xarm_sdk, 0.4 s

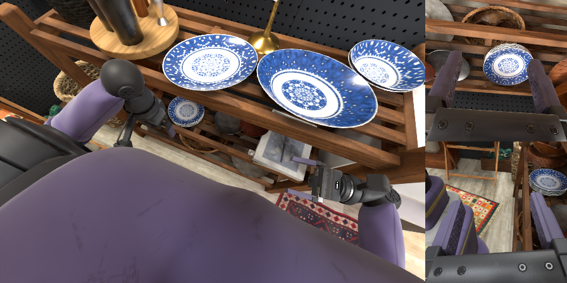R 244 -138 791, -13 99 -7, 98 14 16, 68. L 225 237 782, 0 0 -100, 0 100 0, 68. Camera 116 23 1145, 34 15 -93, 40 -91 0
right.set_servo_cartesian([244.1, -137.8, 791.0, 113.4, -79.9, 164.6])
right.set_gripper_position(850)
left.set_servo_cartesian([225.2, 236.8, 782.2, 180.0, -0.1, -180.0])
left.set_gripper_position(850)

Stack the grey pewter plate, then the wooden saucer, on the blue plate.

right.set_servo_cartesian([226.4, -137.5, 791.5, 113.4, -79.9, 164.6])
left.set_servo_cartesian([225.2, 236.9, 781.9, 180.0, -0.1, -180.0])
